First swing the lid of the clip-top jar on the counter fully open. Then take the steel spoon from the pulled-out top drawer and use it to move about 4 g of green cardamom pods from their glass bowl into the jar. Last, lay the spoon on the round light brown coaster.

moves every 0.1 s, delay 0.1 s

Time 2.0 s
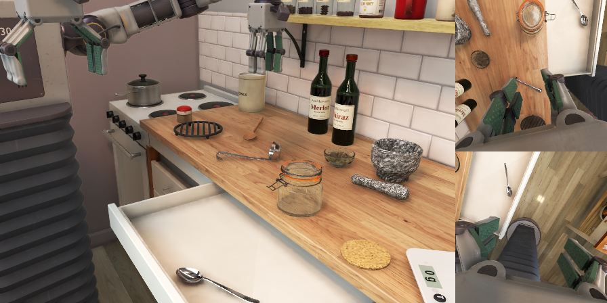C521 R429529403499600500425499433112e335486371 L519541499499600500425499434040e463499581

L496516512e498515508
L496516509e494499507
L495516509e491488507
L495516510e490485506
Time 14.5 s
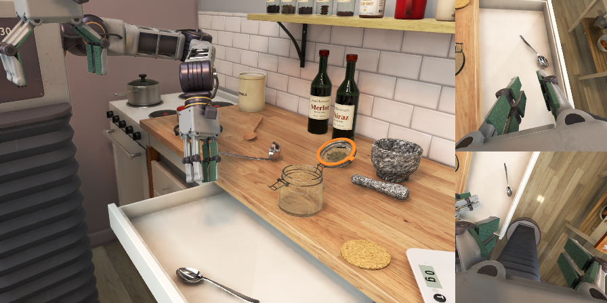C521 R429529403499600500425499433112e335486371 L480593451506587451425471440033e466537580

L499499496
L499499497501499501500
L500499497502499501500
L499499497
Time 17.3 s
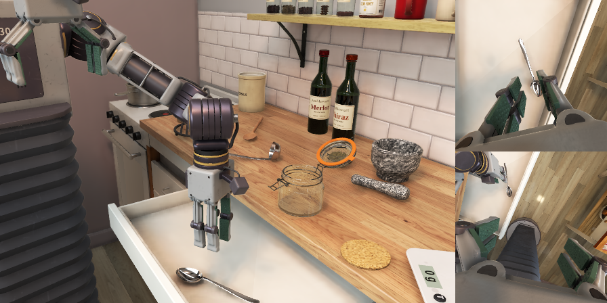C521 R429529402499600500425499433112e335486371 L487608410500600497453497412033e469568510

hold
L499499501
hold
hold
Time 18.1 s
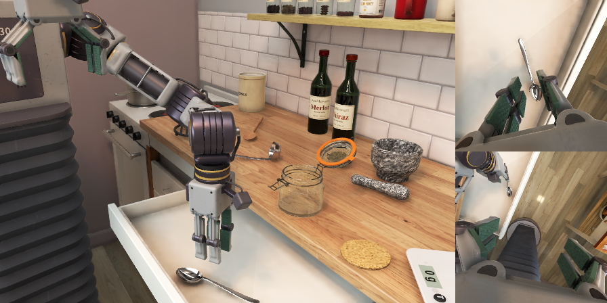C521 R429529402499600500425499433112e335486371 L488613409500600500456500410033e468568507

L500528500500501500500
L500533500
L500531500
L499523501
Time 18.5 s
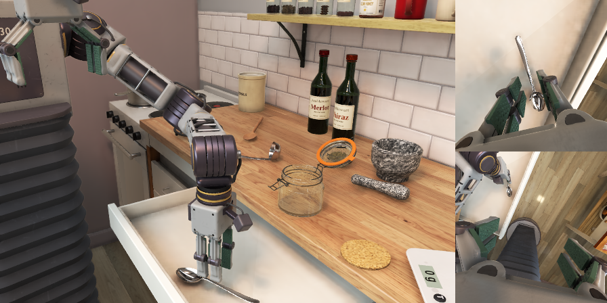C521 R429529403499600500425499433112e335486371 L488625409499600501455500411033e466571507

L499514501
L499507500
L499504500
hold
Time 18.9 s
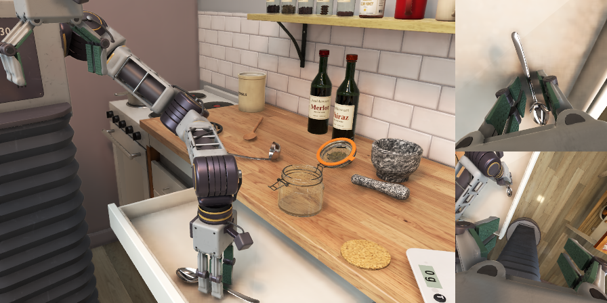C521 R429529403499600500425499433112e335486371 L488633409499600501455500411033e464574507

L498499501
L498499501500500499467
hold
L499498500500500500500
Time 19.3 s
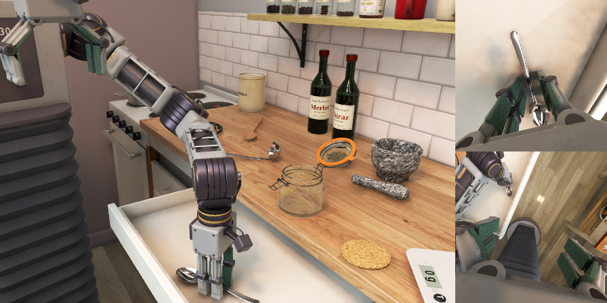C521 R429529402499600500425499433112e335486371 L488633409500600501455500411030e464574507

hold
hold
hold
hold
hold
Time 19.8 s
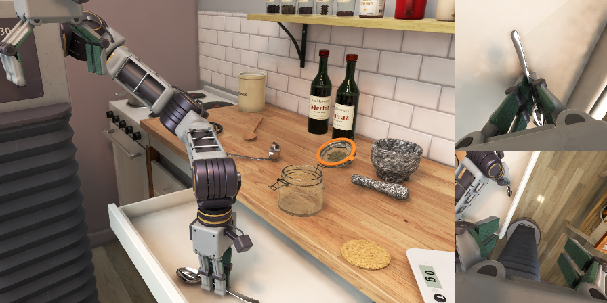C521 R429529402499600500425499433112e335486371 L488633409500600501455500411007e464574507

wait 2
L499495501
L499491501500502500500
L498487504500508500500
L497486508500516500500
L496488520500525500500
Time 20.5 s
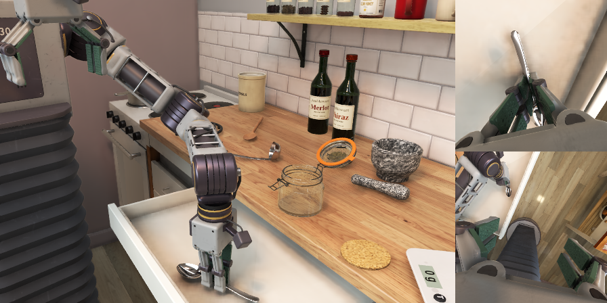C521 R429529402499600500425499433112e335486371 L488631409500600501450500413007e465573508

L497492533500532500500
L496496542500534500500e512492539
L495498546501535500500e511489542
L494500548501535500500e509488544
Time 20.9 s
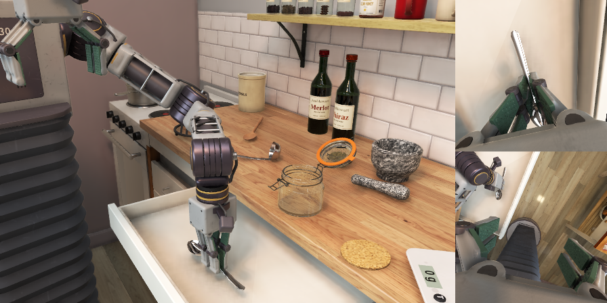C521 R429529402499600500425499433112e335486371 L487628422501600500418501442007e470571522

L493502549501535501500
L491504547501535501500
L490506541501533500500
L492508526500523500500
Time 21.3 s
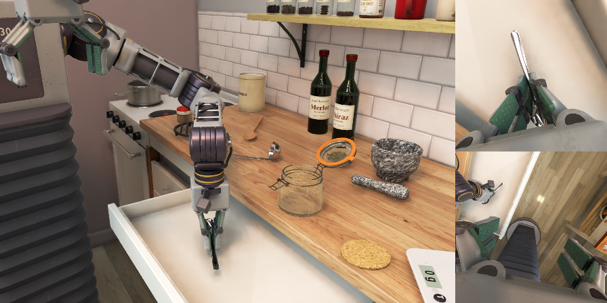C521 R429529403499600500425499433112e335486371 L484629443501600500400501491007e472565543

L495508511500511501500
L497506503501504500500
L499504500501501500525
L499501500500500500500
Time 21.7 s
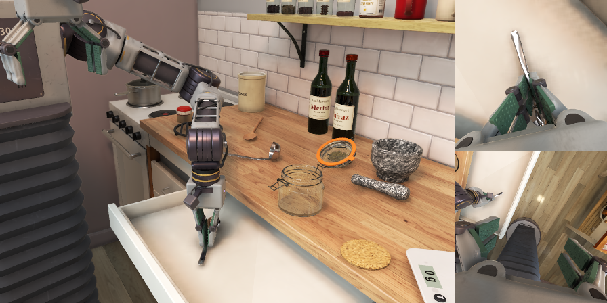C521 R429529403499600500425499433112e335487371 L482633450500600500401500514007e472563549

hold
L498498501
hold
hold
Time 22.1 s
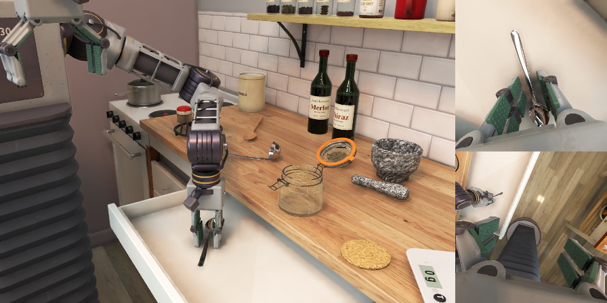C521 R429529403499600500425499433112e335486371 L482634450500600500401500514032e472563549

hold
hold
L499497500
L499494500504500499500
L498491499509500498500
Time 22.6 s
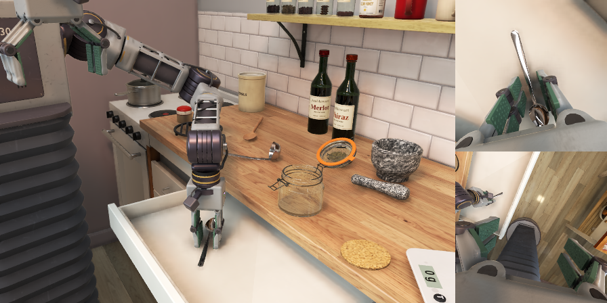C521 R429529402499600500425499433112e335486371 L482633450500600500401500514032e472563549

L497489496516500498500
L497486493523500497500
L497484490527500496500
L497485490527500496500e499500437
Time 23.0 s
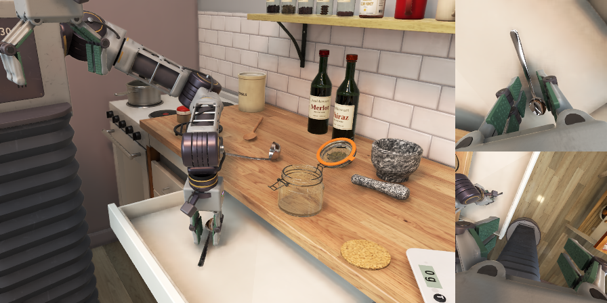C521 R429529403499600500425499433112e335486371 L482629448503597522401500514032e473565536

L497488492522500496500e502486447
L497491494517500497500e506473457
L498492496514500498500e507467461
L498493496513500498500e503469462
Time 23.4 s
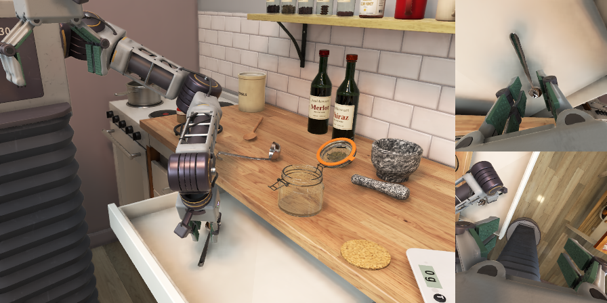C521 R429529402499600500425499433112e335486371 L481625444508584553401500515032e474560514

L498493495513500498500e499470460
L497493494514500498500e494470456
L497494495515500498500e488474454
L498493496514500498500e485479459
